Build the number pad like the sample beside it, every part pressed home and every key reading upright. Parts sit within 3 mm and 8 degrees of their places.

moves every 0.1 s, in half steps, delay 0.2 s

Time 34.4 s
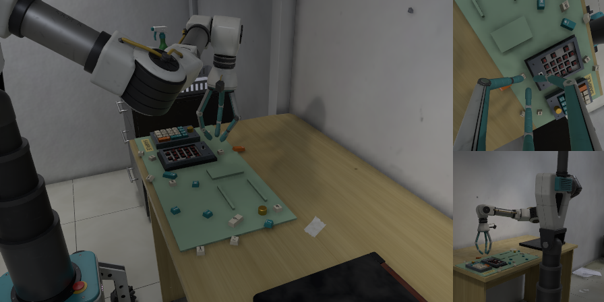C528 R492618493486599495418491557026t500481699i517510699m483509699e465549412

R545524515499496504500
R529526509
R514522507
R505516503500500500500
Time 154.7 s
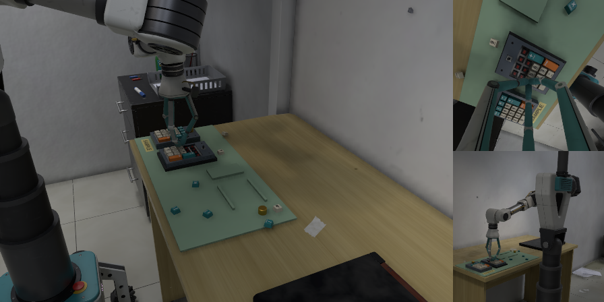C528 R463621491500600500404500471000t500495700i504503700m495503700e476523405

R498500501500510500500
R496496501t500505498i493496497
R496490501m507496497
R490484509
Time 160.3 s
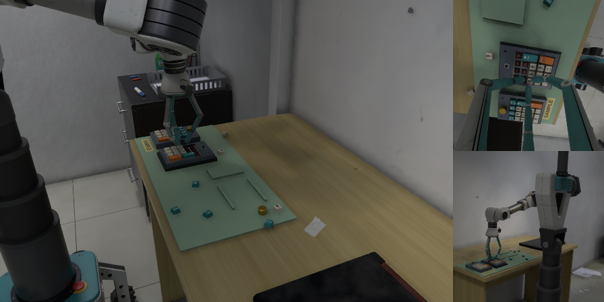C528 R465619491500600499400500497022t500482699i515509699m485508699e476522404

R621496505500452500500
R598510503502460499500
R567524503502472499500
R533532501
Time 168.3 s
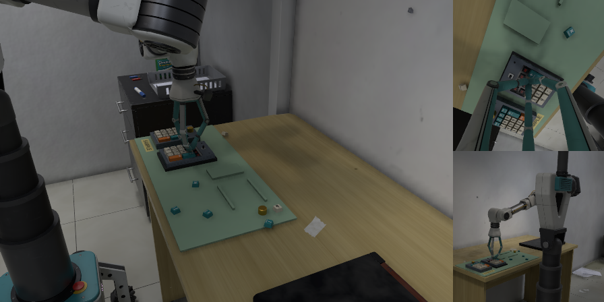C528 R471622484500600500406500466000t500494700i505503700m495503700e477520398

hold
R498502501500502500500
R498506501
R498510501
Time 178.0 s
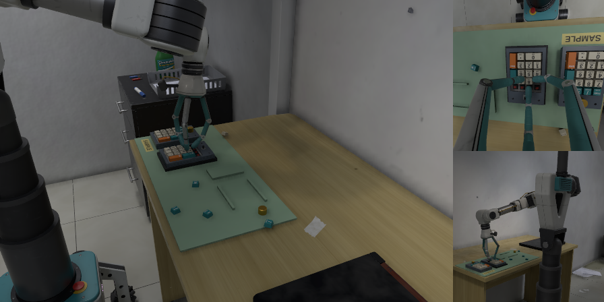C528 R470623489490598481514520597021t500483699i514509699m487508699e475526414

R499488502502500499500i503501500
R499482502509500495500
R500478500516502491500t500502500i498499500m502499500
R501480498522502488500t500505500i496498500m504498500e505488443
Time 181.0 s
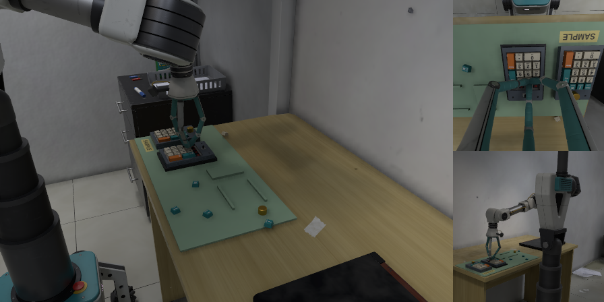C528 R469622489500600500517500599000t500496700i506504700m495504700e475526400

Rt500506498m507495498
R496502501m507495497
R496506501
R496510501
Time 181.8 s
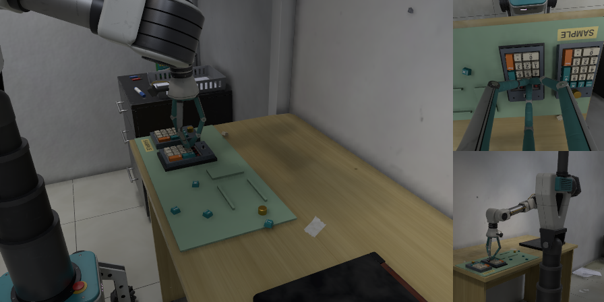C528 R469622489501600500521500598000t500496700i506503700m496504700e475527400

R496544499
hold
hold
R496522499
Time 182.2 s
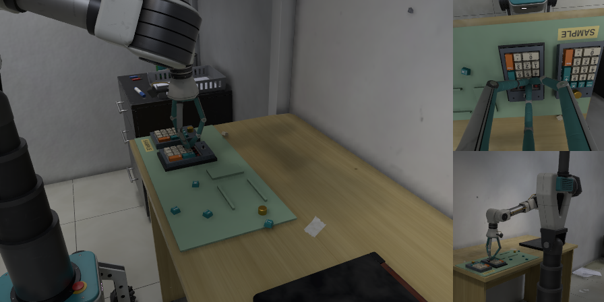C528 R469622489501600501521499598000t500495699i506503699m496503699e475527401

R496504499i495497499m506496499
R496492499t500501500i499499500m502498500
R496482501t500492500i506503500m494502500
R505478509500494500500t500486500i510506500m489506500e505480503
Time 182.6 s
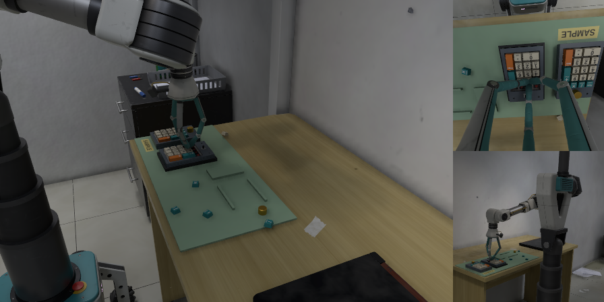C528 R469622489501600500521500598000t500496699i506503699m496504699e475527401

R516478523500482500500t500487500i510506500m489506500
R540484547500464500500
R560488571500446500500t500498500
R581488594500428500500
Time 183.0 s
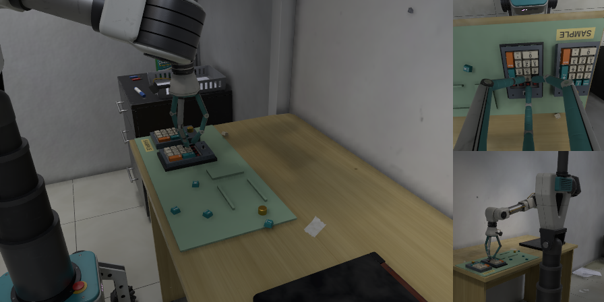C528 R470619490500600500517500598021t500483699i515509699m486508699e476525402

R593490608500416500500
R599492614500410500500
R601496616501408498500
R593504608501414498500e465498634
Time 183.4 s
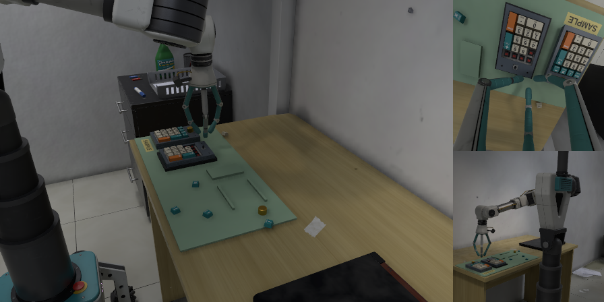C528 R483618505499600500479500598026t500481699i517510699m483510700e476522417

R581512594501424498500e456504630
R560520571501444498500
R541524545501462498500
R520522521501480498500
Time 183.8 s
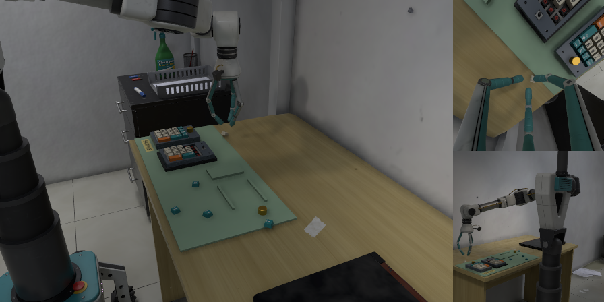C528 R500619524499600500433499575026t500481699i517510699m483510700e471521440

R508516508501490498500
R501510502
hold
R498500501
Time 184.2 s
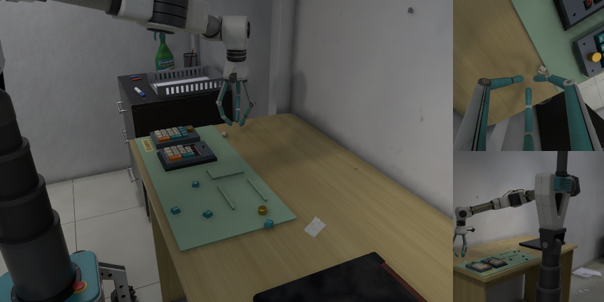C528 R505623530499600500421499562026t500481699i517510699m483510700e466523451

hold
hold
R498510499
R497522497499502498500
R497532497
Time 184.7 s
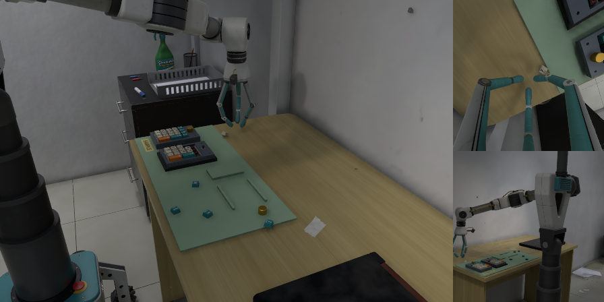C528 R506624530500600500421500562026t500481699i517510699m483510700e465524451

R496530499
R494520500
R487510497
R481502493
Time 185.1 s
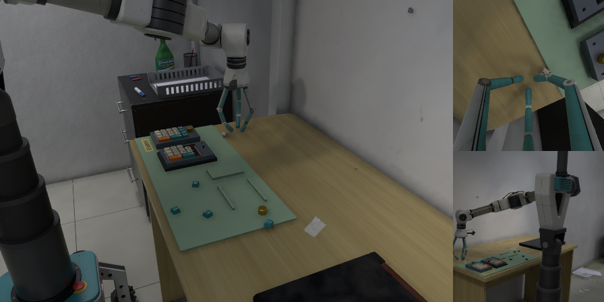C528 R506628529500600500422500562026t500481699i517510699m483510700e464527452

R475498490
R470496489
R472496489
R480496493
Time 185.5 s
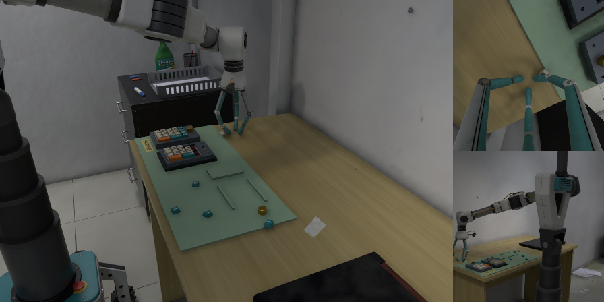C528 R503630529500600500422500562026t500481699i517510699m483510700e465527449

R489496497
R496490501i505502502e502490506
R499482502i506503503
R501476502i507503503
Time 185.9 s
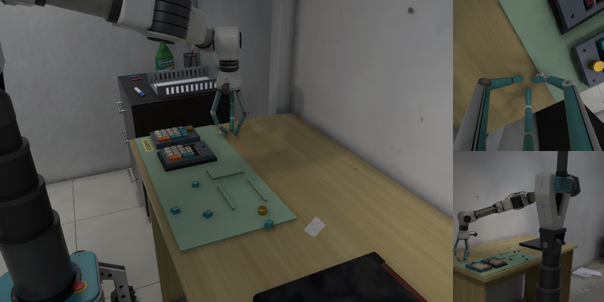C528 R500629527501600500422500562023t500481699i512508698m483510700e467527446

R498474501
R493476498i500500499
R484478494i498499499
R466484488500502500500
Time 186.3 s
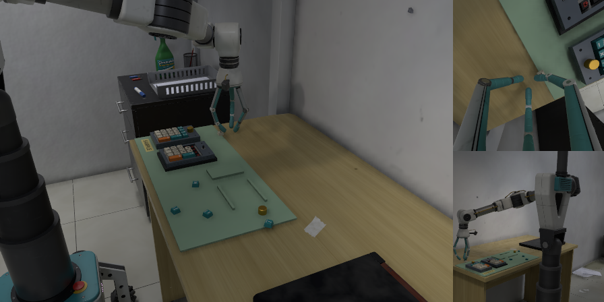C528 R500626527500600500422500562028t500481699i519511701m483510700e468524445

R454490483
R454496483501504502500
R468498488
R481500493
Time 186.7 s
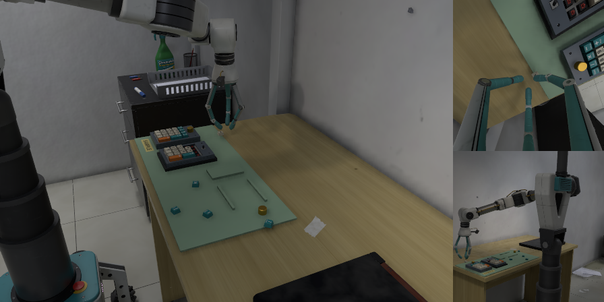C528 R496624526500600500422500563026t500481699i517510700m483510700e470523441

R489498499
hold
hold
hold
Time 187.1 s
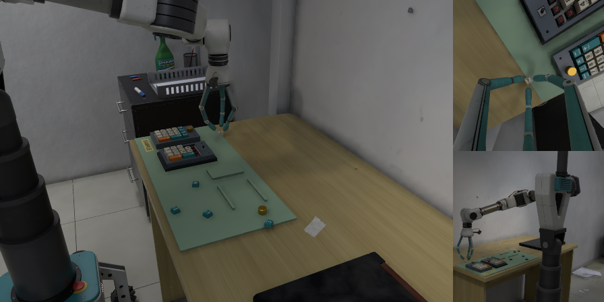C528 R492624524500600500423500564026t500481699i517510700m483510700e471523438

R498498501500510500500
R498498501500524500500
R499498502499550498500e497502505
R501498502499570498500
R499498504499566498500
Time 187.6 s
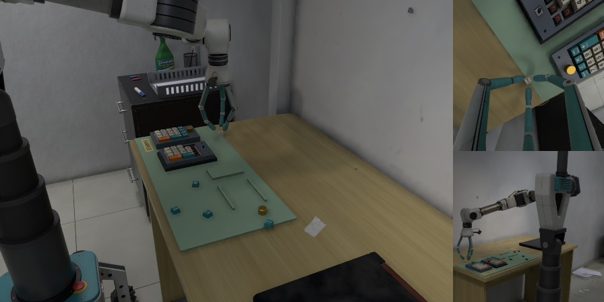C528 R492624524500600500427499568026t500481699i517510700m483510700e471524438

R499502502500550500500
R498508501500526500500
R498516501500512500500
R498520501
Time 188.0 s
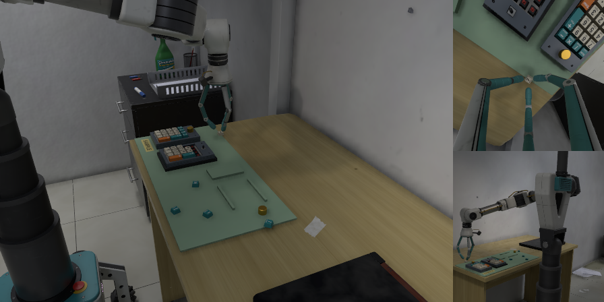C528 R492624524500600500456500590026t500481699i517510700m483510700e471524438

R498520501
R498514501
R498508501t500503500i497499500m502498500
Rt500505500i495497500m504497500
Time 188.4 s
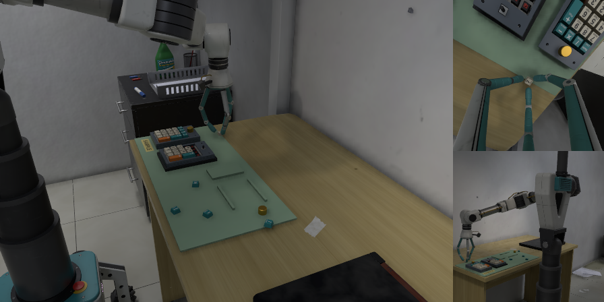C528 R492627524500600500461500592026t500481699i517510700m483510700e470527439

Rt500505500m504497500
Rt500505500i495497500m505498500
Rt500501500i498499500m501500500
Rt500503499i494497498m506498498
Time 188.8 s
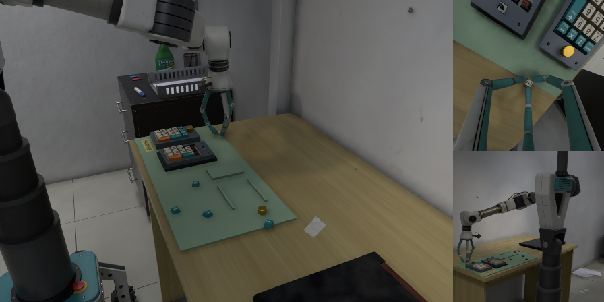C528 R492628524500600500461500592018t500485699i513507700m487507700e469527439

hold
Rt500504499i493497498m507497498
hold
Ri493497498
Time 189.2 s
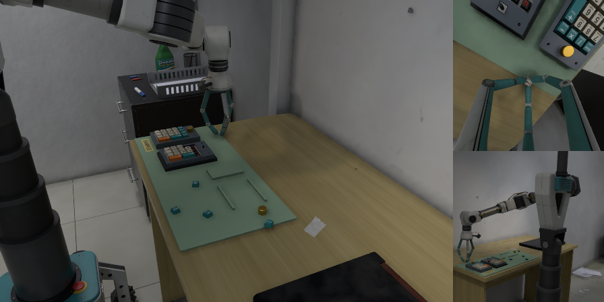C528 R492628524500600500461500592014t500488699i512506700m488506699e469527439

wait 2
R498486501
R496472499
R492454494498492501500e512472493
R486448487496480499500e515464488
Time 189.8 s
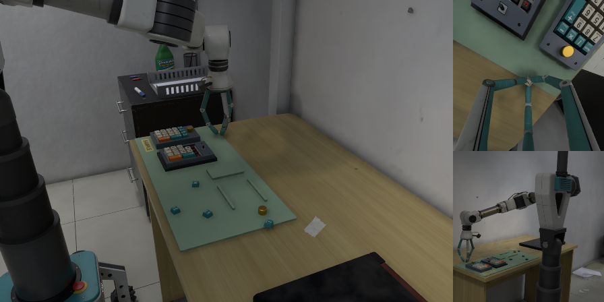C528 R492627524500600500461500592013t500489699i512506700m488506700e469527439

R477450475492460500500
R463460464488440503500
R454474450485422506500
R445486442484408509500
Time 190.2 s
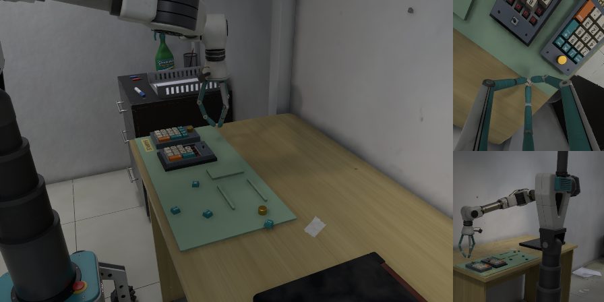C528 R490619521501600497447503585013t500489699i512506700m488506700e472522437

R442496437484402509500e512480474
R441498435482400511500e510478477
R442498437483400515500e508480483
R442500437482402517500e507486486
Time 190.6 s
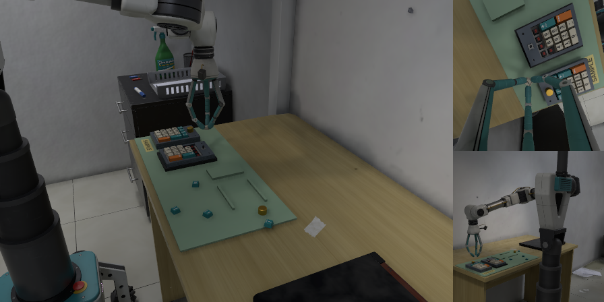C528 R481617510500599488411505545013t500489699i512506700m488506700e474518432

R445504442482410519500i493498498e504492491
R451508449484422519500e502496493
R463512462489440513500
R475514476492460510500
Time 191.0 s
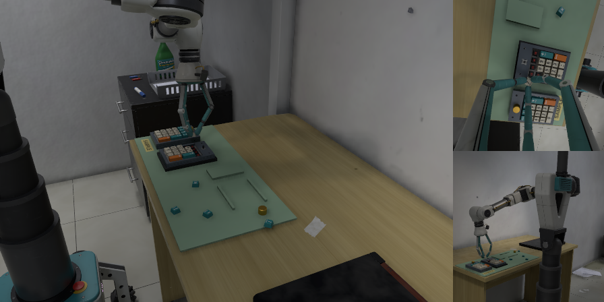C528 R471618499500598479401497489013t500489699i512506700m488506700e476515428

R486512487495480505500
R493508496497492503500
hold
hold
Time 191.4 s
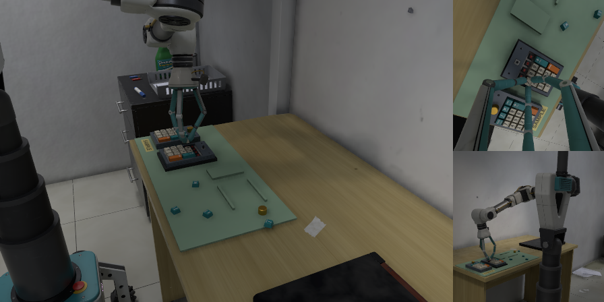C528 R467620494500597474406491466013t500489699i512506700m488506700e476515428

hold
R500506500500498500500
R502512499
R500514500
R498510501
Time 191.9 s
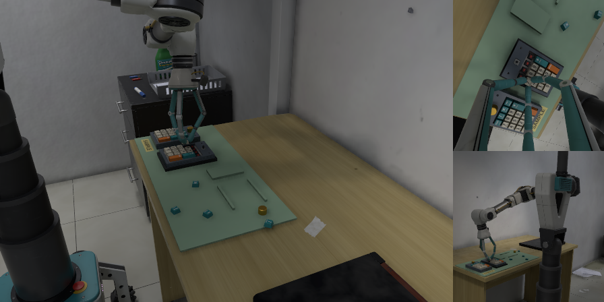C528 R467621494500597474407490465013t500489699i512506700m488506700e476516428

R496506501
Rt500502500m507498498
hold
R499502502t500501499i495499498m506499498
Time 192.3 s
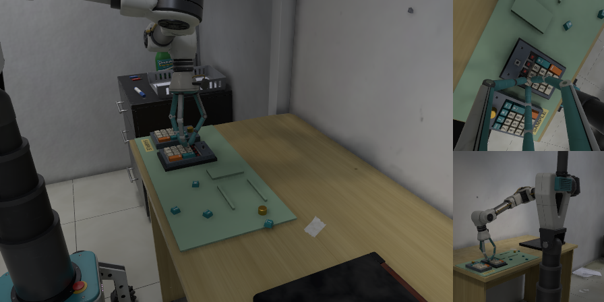C528 R467623494500596474407490465013t500489699i512506700m488506700e475517429

Rt500501499i498500499m502500499
Rt500499500i501500500m499500500
R498500501i501500500
Rt500498500i502501500m498501500
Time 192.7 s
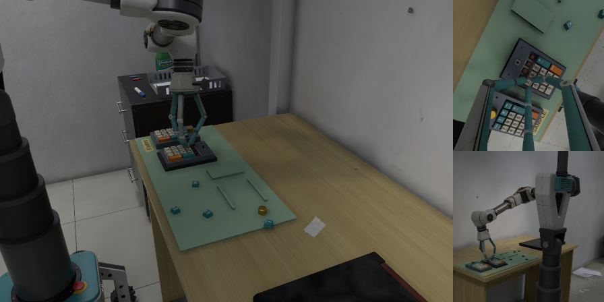C528 R467623494500596474407490465014t500489699i512507699m488507700e475517429

Rt500497500m497501500
Rt500495500i504503500m495503500
Rt500495500m495503500
Rm495503501
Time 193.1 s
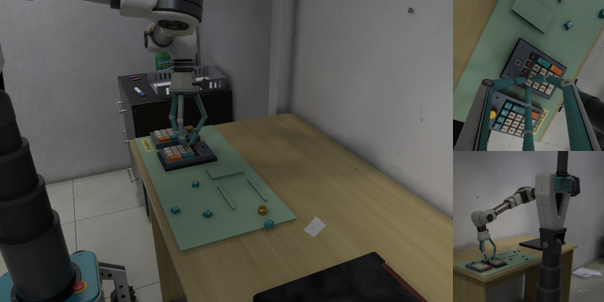C528 R468623494500596474407490465017t500486699i514507699m487507699e475517429

Rm495503501
Ri499500500
R497494503
R497490503m495503502
R494482502510500499500
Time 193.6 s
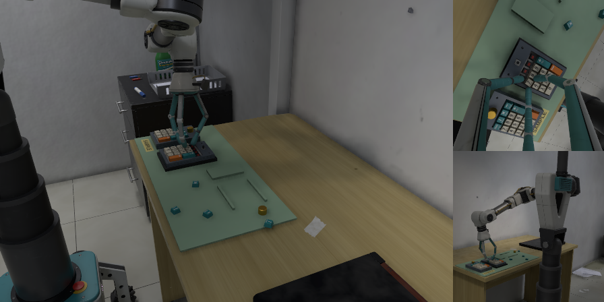C528 R468623494500597474407490465025t500481699i517510699m484509698e475517429

R494478500522500498500t500502500i498499500m501500500
R490478494533500499500t500504500i496498500m505497499
R490482492537500498500i496498500m506497499
R490486494531500500500t500504500i496498500m505497499
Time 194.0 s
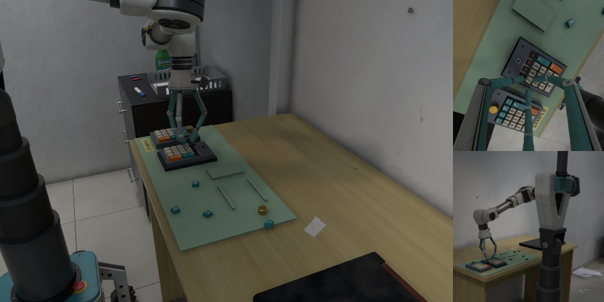C528 R467621495500598481407493464026t500482699i515509699m481511700e476516425

R491490496523500500500t500504500i496497500m504497500
R492494500513500501500i496497500m504498500
Rt500504500i496497500m503498500
Rt500504500i496498500m504498500
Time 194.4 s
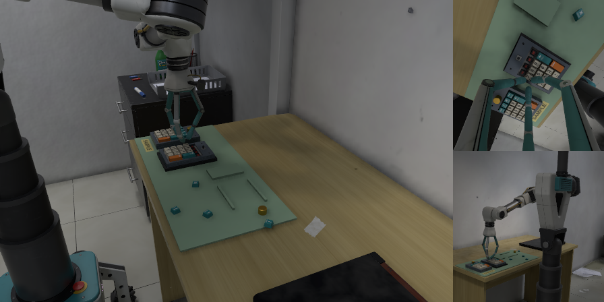C528 R466619495500600499407500464013t500488699i510506699m487507699e478516411

Ri496498500m504498500
Rt500504500i496498500m504498500
Rt500504500i496498500m504498500
R500498500t500504500m504498500
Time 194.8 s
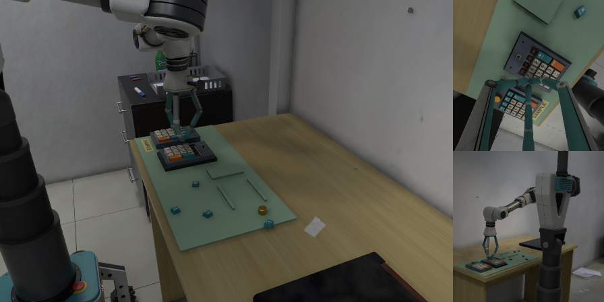C528 R465619495500600500407500464003t500492699i505503699m492505699e478517409

R507504494t500504500m504498500
R511508489t500501500m501499500
R510512489t500505498i492495497m506496497
R505510495
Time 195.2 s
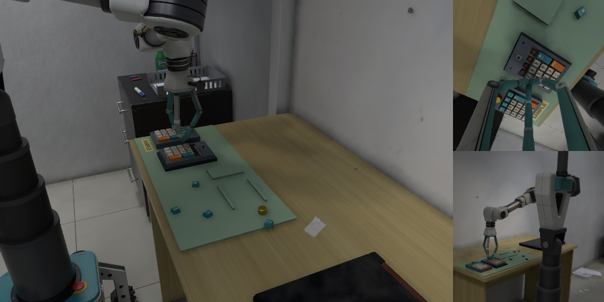C528 R466619494500600500407500464000t500495700i505504700m494504700e478517409

R499508498t500506498i492495497
R498506501
R498504501498494499500t500505498
R498502501499484498500e502492506
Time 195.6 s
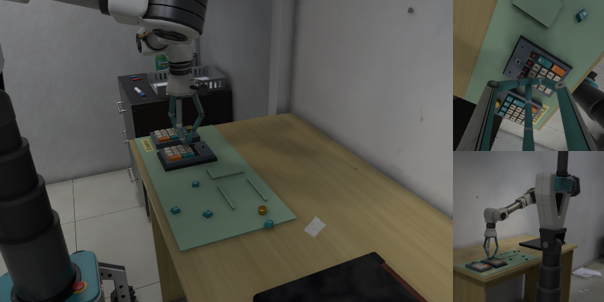C528 R467621493500600500407500464000t500495700i504503700m494503699e478518407

R498500501499478498500
R498500501500478500500
R498500501500484500500
Ri493495497
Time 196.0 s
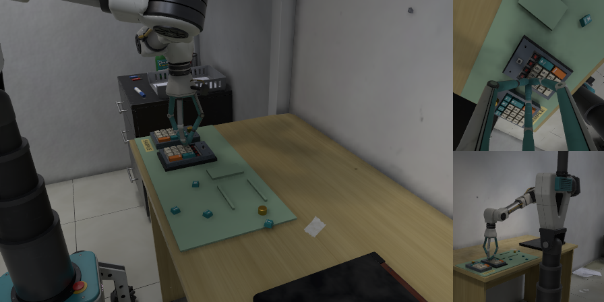C528 R467622493501600500410501455000t500495699i504503700m494503699e478517408

R498494501
R496490501t500504498
R489482507i493496497
R482480511
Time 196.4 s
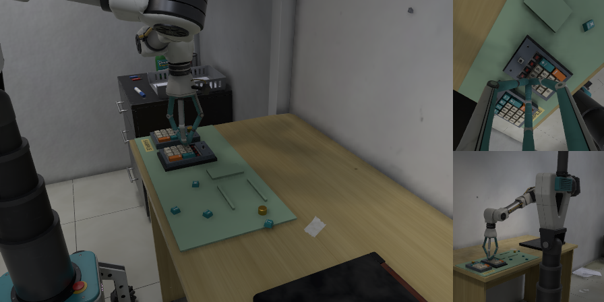C528 R467621493501600500413501451000t500495699i504503700m494503699e478516408

R482484511m506497498
Ri494496497
hold
R498496501
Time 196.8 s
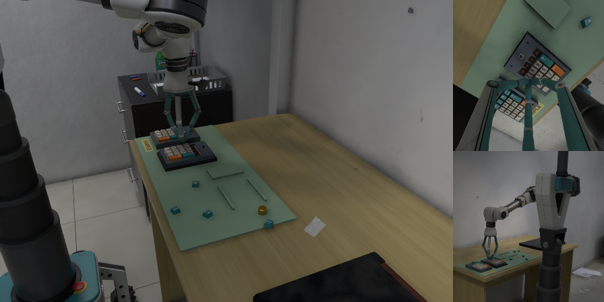C528 R465619494501600500413501451000t500494699i504503700m494503699e478515409

hold
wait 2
R507504496
R514510492
R514514492t500504499i494497498
